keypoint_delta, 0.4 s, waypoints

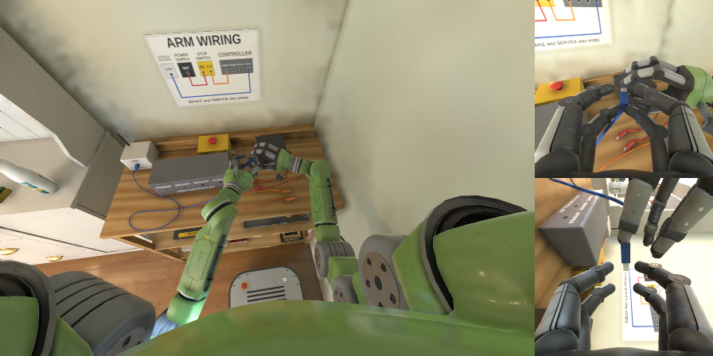R -47 553 463, -95 0 31, 0 -100 0, 28, tips 18 -21 147, 18 23 146, -18 22 147, -18 -21 147. L -71 531 407, 22 32 92, 97 2 -23, 28, tips 18 22 147, 18 -22 147, -18 -9 147, -18 9 147. Base. Camera 739, 0 85 53, 100 0 0

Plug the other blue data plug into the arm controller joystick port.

R560490501501496500501505500t500501500i500499500m500499500r500499500 L479524480487500506476501499i500500500m500509496r500491497 B500500500
